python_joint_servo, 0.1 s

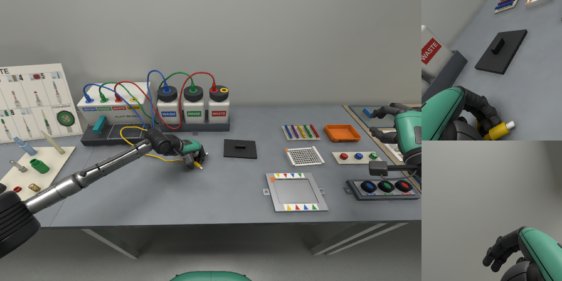R joints 8 112 -48 127 -48 -61 149, 467 -449 255, 80 -17 -57, 56 -12 82, 22, tips 15 28 124, 24 65 125, 7 65 125, -10 40 66, -21 39 60. L joints 44 36 -62 91 52 -49 8, 504 59 16, -5 -6 -100, -76 65 0, 23, tips 15 -28 124, 24 -65 125, 7 -66 125, -10 -41 66, -22 -40 59. Torso joints 310. Base. Head 0 43. Camera 109 0 566, 68 0 -73, 0 -100 0
right.servo_j([0.139, 1.952, -0.831, 2.212, -0.830, -1.067, 2.596])
right.gripper.move(0.022)
right.move_thumb(0.015, 0.028, 0.124)
right.move_index(0.024, 0.065, 0.125)
right.move_middle(0.007, 0.065, 0.125)
right.move_ring(-0.010, 0.040, 0.066)
right.move_little(-0.021, 0.039, 0.060)
left.servo_j([0.771, 0.626, -1.077, 1.591, 0.900, -0.849, 0.140])
left.gripper.move(0.023)
left.move_thumb(0.015, -0.028, 0.124)
left.move_index(0.024, -0.065, 0.125)
left.move_middle(0.007, -0.066, 0.125)
left.move_ring(-0.010, -0.041, 0.066)
left.move_little(-0.022, -0.040, 0.059)
torso.move(0.310)
base.move(0.000, 0.000, 0.000)
head.move(0.001, 0.756)

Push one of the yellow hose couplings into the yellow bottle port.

right.servo_j([0.139, 1.950, -0.829, 2.211, -0.829, -1.065, 2.594])
right.move_middle(0.006, 0.066, 0.125)
left.servo_j([0.765, 0.634, -1.077, 1.585, 0.907, -0.836, 0.127])
left.move_index(0.024, -0.065, 0.126)
left.move_little(-0.021, -0.039, 0.059)
